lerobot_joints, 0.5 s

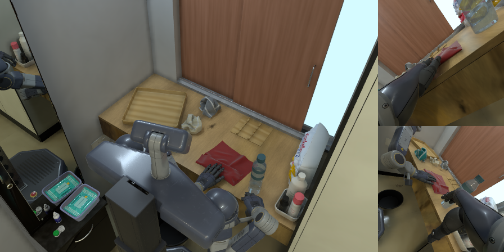R joints -52 -14 100 137 72 -111 -45, 287 -234 933, 15 14 -98, 71 67 21, 96, tips 15 -12 123, 21 106 124, 4 106 125, -13 107 122, -28 104 102. L joints 16 55 -132 98 -18 -93 122, 421 24 754, 48 0 -88, -88 0 -48, 29, tips 55 -104 74, 27 -143 97, 4 -153 102, -17 -145 98, -40 -123 85. Torso joints 551. Base. Camera -453 -498 2235, 55 43 -72, 60 -80 -1
{"right_j1.pos": -51.7, "right_j2.pos": -13.9, "right_j3.pos": 99.9, "right_j4.pos": 136.7, "right_j5.pos": 72.2, "right_j6.pos": -111.3, "right_j7.pos": -45.2, "right_grip.pos": 100, "right_thumb_x.pos": 14.9, "right_thumb_y.pos": -12.0, "right_thumb_z.pos": 123.1, "right_index_x.pos": 21.1, "right_index_y.pos": 105.6, "right_index_z.pos": 124.2, "right_middle_x.pos": 4.0, "right_middle_y.pos": 106.3, "right_middle_z.pos": 125.3, "right_ring_x.pos": -12.5, "right_ring_y.pos": 106.7, "right_ring_z.pos": 121.6, "right_little_x.pos": -28.1, "right_little_y.pos": 104.4, "right_little_z.pos": 102.2, "left_j1.pos": 16.4, "left_j2.pos": 54.6, "left_j3.pos": -132.5, "left_j4.pos": 97.7, "left_j5.pos": -17.6, "left_j6.pos": -92.7, "left_j7.pos": 122.5, "left_grip.pos": 30, "left_thumb_x.pos": 55.0, "left_thumb_y.pos": -104.0, "left_thumb_z.pos": 74.0, "left_index_x.pos": 26.9, "left_index_y.pos": -143.3, "left_index_z.pos": 96.8, "left_middle_x.pos": 3.8, "left_middle_y.pos": -153.1, "left_middle_z.pos": 101.9, "left_ring_x.pos": -17.3, "left_ring_y.pos": -145.0, "left_ring_z.pos": 97.6, "left_little_x.pos": -39.8, "left_little_y.pos": -123.1, "left_little_z.pos": 84.9, "t1.pos": 551.5, "forward.pos": 0.0, "left.pos": 0.0, "turn_left.pos": 0.0}

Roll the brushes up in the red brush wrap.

{"right_j1.pos": -51.9, "right_j2.pos": -14.0, "right_j3.pos": 99.9, "right_j4.pos": 136.6, "right_j5.pos": 72.2, "right_j6.pos": -111.2, "right_j7.pos": -45.1, "right_grip.pos": 100, "right_thumb_x.pos": 14.9, "right_thumb_y.pos": -12.0, "right_thumb_z.pos": 123.1, "right_index_x.pos": 21.1, "right_index_y.pos": 105.6, "right_index_z.pos": 124.3, "right_middle_x.pos": 3.9, "right_middle_y.pos": 106.3, "right_middle_z.pos": 125.3, "right_ring_x.pos": -12.6, "right_ring_y.pos": 106.7, "right_ring_z.pos": 121.6, "right_little_x.pos": -28.2, "right_little_y.pos": 104.3, "right_little_z.pos": 102.2, "left_j1.pos": 16.8, "left_j2.pos": 55.5, "left_j3.pos": -131.3, "left_j4.pos": 96.2, "left_j5.pos": -16.6, "left_j6.pos": -90.0, "left_j7.pos": 121.8, "left_grip.pos": 29, "left_thumb_x.pos": 55.0, "left_thumb_y.pos": -104.0, "left_thumb_z.pos": 74.0, "left_index_x.pos": 26.6, "left_index_y.pos": -139.9, "left_index_z.pos": 100.7, "left_middle_x.pos": 3.9, "left_middle_y.pos": -153.0, "left_middle_z.pos": 102.0, "left_ring_x.pos": -17.8, "left_ring_y.pos": -144.6, "left_ring_z.pos": 98.4, "left_little_x.pos": -39.7, "left_little_y.pos": -123.1, "left_little_z.pos": 85.0, "t1.pos": 551.4, "forward.pos": 0.0, "left.pos": 0.0, "turn_left.pos": 0.0}
